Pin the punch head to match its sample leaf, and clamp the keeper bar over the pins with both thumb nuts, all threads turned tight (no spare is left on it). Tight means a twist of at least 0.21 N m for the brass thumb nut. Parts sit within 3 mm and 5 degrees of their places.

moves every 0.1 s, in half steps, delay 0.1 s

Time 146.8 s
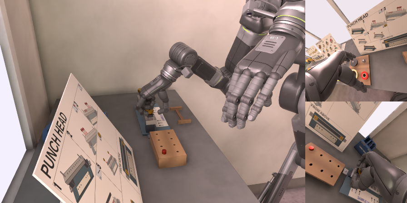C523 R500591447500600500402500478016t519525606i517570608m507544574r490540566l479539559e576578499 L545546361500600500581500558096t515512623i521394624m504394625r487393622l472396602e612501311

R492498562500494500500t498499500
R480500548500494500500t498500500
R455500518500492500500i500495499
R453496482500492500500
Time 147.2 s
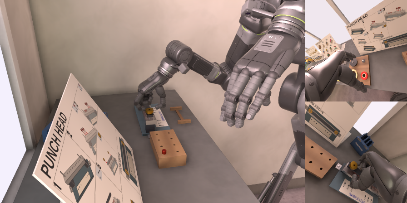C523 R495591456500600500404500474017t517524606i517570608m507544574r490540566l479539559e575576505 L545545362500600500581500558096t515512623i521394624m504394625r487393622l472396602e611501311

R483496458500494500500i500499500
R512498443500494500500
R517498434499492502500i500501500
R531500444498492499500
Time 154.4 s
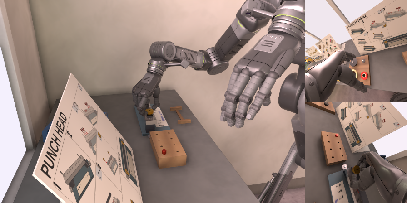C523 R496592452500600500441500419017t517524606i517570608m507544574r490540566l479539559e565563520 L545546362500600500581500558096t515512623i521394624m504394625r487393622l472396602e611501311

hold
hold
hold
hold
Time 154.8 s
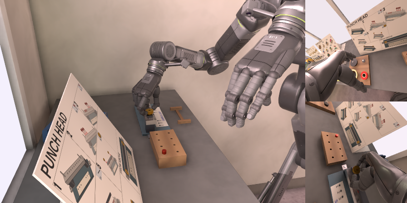C523 R496592451500600500441500419017t517524606i517569608m507544574r490540566l479539559e565564520 L545546362500600500581500558096t515512623i521394624m504394625r487393622l472396602e611501311

R499498496
R498498493
R498498491
hold
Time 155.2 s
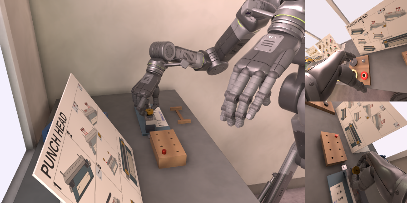C523 R496592450500600500441500419017t517524606i517569608m507544574r490540566l479539559e565564519 L545546362500600500581500558096t515512623i521394624m504394625r487393622l472396602e611501311

hold
Rt500501501
hold
R502498499t500499500i501495500
R504500499
Ri500495500
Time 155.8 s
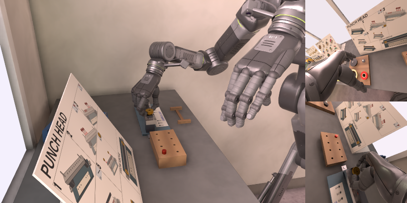C523 R496592450500600500441500419016t517523606i518565608m507544574r490540566l479539559e565564519 L545546362500600500581500558096t515512623i521394624m504394625r487393622l472396602e611501311

R504498501i500495500
Rt500501500i500499500
Rt500507498i501494497m500500499r500500499l500500499
Rt501514496i502487493m500500497r500500497l500500497
Rt502519493i504482489
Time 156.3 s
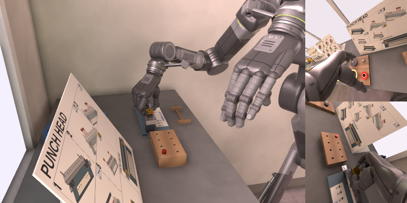C523 R496592450500600500441500419013t517526606i518564608m507544573r490540565l479539559e565564519 L545546362500600500581500558096t515512623i521394624m504394625r487393622l472396602e611501311

R502498501500510500500m500500497r500500497l501500497
R500498500500532500500t502520492i504479488m500500497r500500497
R500498500500552500500m500500497r500500497l501501498
R500500500500564500500t502519491i504479487m500500497r500500497l500500498
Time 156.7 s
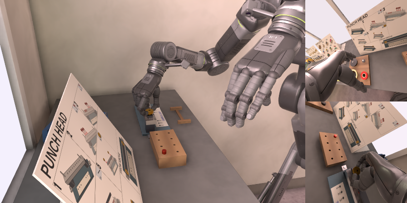C523 R496591451500600500432500427012t517527607i519564609m507544569r490540561l479539555e567566517 L545546362500600500581500558096t515512623i521394624m504394625r487393622l472396602e611501311

R502500499500566500500
R502500499500566500500m500500497r500501497l500500498
R502500499500566500500
R502500499500566500500m500500497l500501499
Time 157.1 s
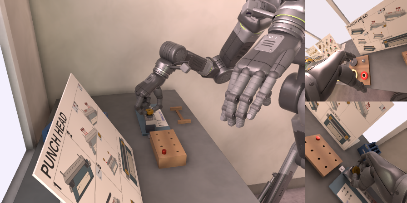C523 R496591451500600499408500460012t515527607i519564609m507544566r491540558l479539553e572573509 L545546362500600500581500558096t515512623i521394624m504394625r487393622l472396602e611501311

R500500500502566501500t505519491m500501498r499501499l500501499
R499500502502566501500
R499500504502560499500t510519490m500501499r499501499l500501499
R500500506501546498500
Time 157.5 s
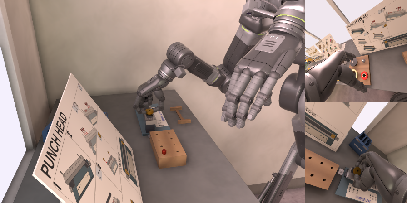C523 R496591450499600499400499500011t510528607i520564609m507545563r490541557l479541551e573579496 L545546362500600500581500558096t515512623i521394624m504394625r487393622l472396602e611501311

R500500508501532498500
R502500509500526500500t511519490r500502499l500501500
R501498504500492500500
hold
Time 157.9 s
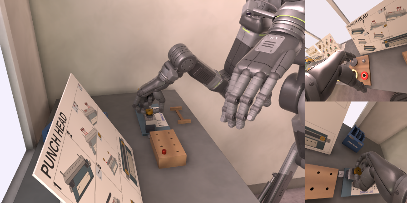C523 R496592449500600499402500519011t512528607i520564609m507545563r490543556l478542551e573580492 L545546361500600500581500558096t515512623i521394624m504394625r487393622l472396602e611501311

hold
hold
R501498504
Rt504510495i500488494
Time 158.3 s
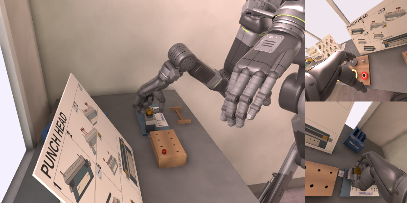C523 R496591449500600499401500511011t514528607i520564609m507545563r490543555l478542551e573580494 L545546362500600500581500558096t515512623i521394624m504394625r487393622l472396602e611501311

R501496504t501500500i500499500
Rt500499500i500501500
Rt500498500i500502500
R500484506t499497500i500503500
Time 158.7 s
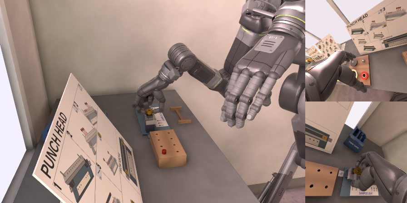C523 R496591450500600499401500511013t515526608i520565609m507545563r490543555l478542551e573580494 L545546362500600500581500558096t515512623i521394624m504394625r487393622l472396602e611501311

R500464508500498500500t499497500i500503500
R498452522500492500500t500494500i499507499m500499504r500498504l501498502
R493456544500486500500t502497499i498505499m500498507l500499503
R489472574500478500500t502499499i497503499m500498507r500498507l501498505
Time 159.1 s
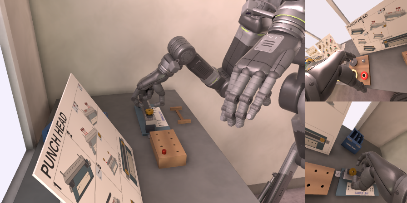C523 R496585454500600499400500507021t514521607i519571608m507544567r490541559l478541553e570578496 L545546362500600500581500558096t515512623i521394624m504394625r487393622l472396602e611501311

R483486599500470500500t502501499m499500506r500500504l500499504
R480494617500464500500m499500505r500500504
R476498631502460501500l500500502
R475496634502460501500r500500502
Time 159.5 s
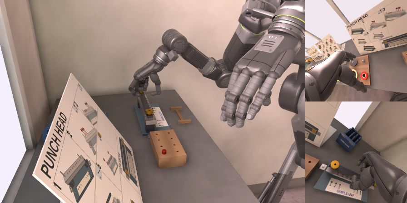C523 R492583474500600500401500486020t516522606i517572608m506543574r490541564l478540557e575572512 L545546362500600500581500558096t515512623i521394624m504394625r487393622l472396602e611501311

R476496631500460500500r500500502l501500502
R480498617499464502500
R484500597499470502500r500499501
R487510571502478501500l500499501
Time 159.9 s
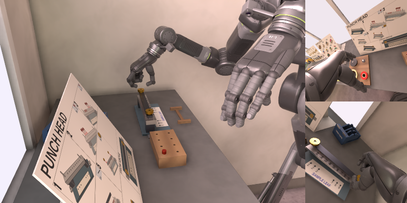C523 R488583497500600500407500463020t516522606i517572608m506543574r490541566l479540559e579564525 L545546362500600500581500558096t515512623i521394624m504394625r487393622l472396602e612501311

R491524543502486501500
R498536522
R500538506500498500500
R502528501
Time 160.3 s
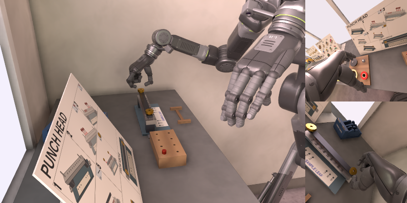C523 R486589503500600500410500457020t516522606i517572608m506543574r490540566l478539560e580563526 L545546362500600500581500558096t515512623i521394624m504394625r487393622l472396602e612501311

R501518498
R501510498
hold
hold
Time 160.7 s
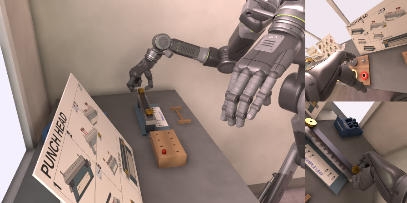C523 R486592503500600500410500457020t516522606i517572608m506543574r490540566l478539560e581564525 L545546362500600500581500558096t515512623i521394624m504394625r487393622l472396602e612501311

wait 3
R501496496
R500496492
hold
hold
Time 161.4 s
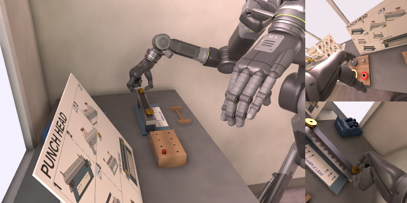C523 R486592502500600500410500457020t516522606i517572608m506543574r490540566l478539560e581564525 L545546362500600500581500558096t515512623i521394624m504394625r487393622l472396602e612501311

hold
Rt500503500i500497500
Rt501505500i501495500
Ri501495500
Ri501495500
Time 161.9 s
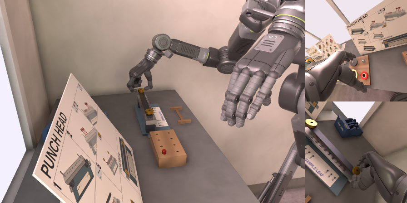C523 R486592502500600500410500457015t517525606i517568608m506543574r490540566l478539560e581564525 L545546362500600500581500558096t515512623i521394624m504394625r487393622l472396602e612501311

Rt500497500i500495500
Ri500495500
Rt500506498i501493497m500500499r500500499l501501499
Rt501515495i502487493m501500497r500500497l501500497
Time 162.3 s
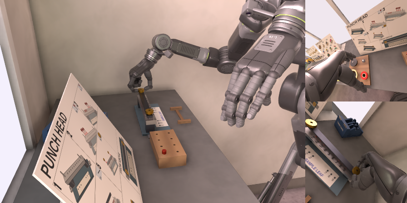C523 R486591502500600500410500457015t517523606i518564609m506543574r490540566l478539560e581564525 L545546362500600500581500558096t515512623i521394624m504394625r487393622l472396602e612501311

Rt502520492i504483489l501500497
Rm500500497r500500497l501500497
R502498501500504500500t502521491i504480488m500500497r500500497l501500497
R502498501500522500500m500500497r500500497
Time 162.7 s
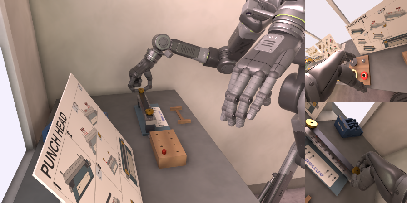C523 R486591502500600500410500457012t517527607i517564608m506543570r490540562l479539556e581564525 L545546362500600500581500558096t515512623i521394624m504394625r487393622l472396602e612501311

R502498501500546500500m500500497r500500497l500500498
R502500499500560500500
R502500499500566500500i502479487m500500497r500501497l500501498
R500500500500566500500
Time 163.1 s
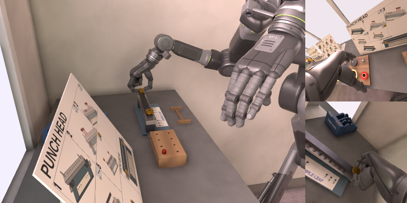C523 R486591502500600500401500483011t513527607i520565609m506543567r490540559l479539554e582569519 L545546362500600500581500558096t515512623i521394624m504394625r487393622l472396602e612501311

R500500500500564500500t507519490m500501497
R501500502502552501500r500501499l500501499
R501500502502536501500
R501500502500526500500
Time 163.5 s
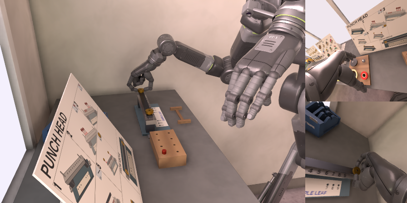C523 R486591502499600500402499520011t512528607i520565609m506544563r490541557l479541552e581573512 L545546362500600500581500558096t515512623i521394624m504394625r487393622l472396602e611501311

R502498501500500500500t509520490i502479487m500501499r499501499l500501499
hold
R502498501
hold
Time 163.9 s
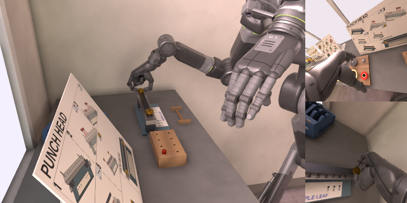C523 R486591502499600500402499521012t512528607i519565609m506545563r490542556l478542551e582573512 L545546362500600500581500558096t515512623i521394624m504394625r487393622l472396602e611501311

hold
Rt509519491i503480488r500501500
R502496501t505510496i501490495
Rt500499500i500499500r500499500
Ri500501500r500499500
R502492501t500498500i500502500
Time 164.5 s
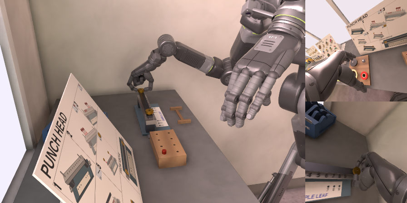C523 R486591502499600500402499522013t512527607i519565609m506545562r490541556l478542551e581573512 L545546362500600500581500558096t515512623i521394624m504394625r487393622l472396602e611501311

R500470500t500498500i500503500
R501444498500498500500t499496500i499503500
R502412492500488500500t501492501i499509499m500499505r500499502l500499501
R507394483500474500500t501488505i498513501m500499506r500499506l501498505
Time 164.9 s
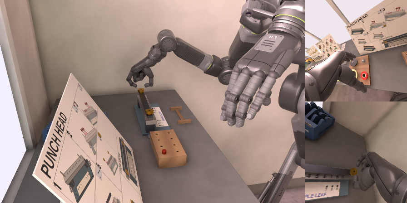C523 R487583502499600500402499520021t512522607i518571609m506545564r490541557l478541551e578572514 L545546362500600500581500558096t515512623i521394624m504394625r487393622l472396602e611501311

R509388478501458498500t503491502i498510501m500500506r500499505l500499504
R510396474501448498500t502496500i498505501m500500506l501499506
R509416476501452498500m500499505r500500502
R508438479500462500500t501500500m500499504r500500502l501499503
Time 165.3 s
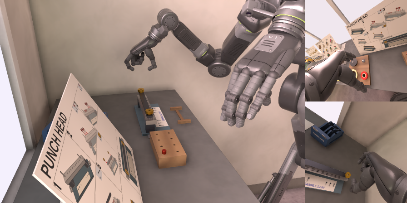C523 R488564498500600501400500491034t515513609i515581610m506544572r490540562l479539558e569564521 L545546362500600500581500558096t515512623i521394624m504394625r487393622l472396602e612501311

R506464487500478500500r500500502l500500502
Rr500500502
Rr500500502l500500501
Rr500500502
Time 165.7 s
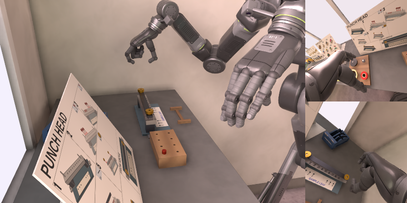C523 R489560497500600501402500481033t515513610i515581610m506543574r490540565l479539560e567562522 L545546362500600500581500558096t515512623i521394624m504394625r487393622l472396602e612501311

hold
hold
hold
hold
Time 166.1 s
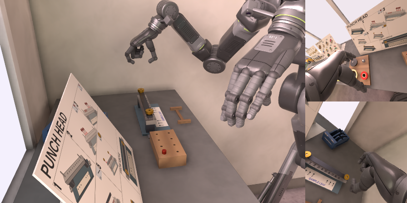C523 R489560497500600500402500482033t515513610i515581610m506543574r490540566l479539560e567562522 L545546362500600500581500558096t515512623i521394624m504394625r487393622l472396602e612501311

hold
hold
hold
hold
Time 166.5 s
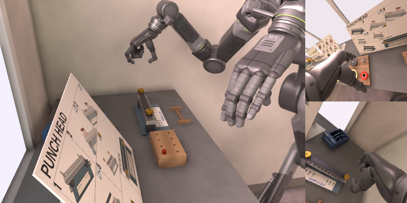C523 R489560497500600500402500482033t515513610i515581610m506543574r490540566l479539560e567562522 L545546362500600500581500558096t515512623i521394624m504394625r487393622l472396602e612501311

done
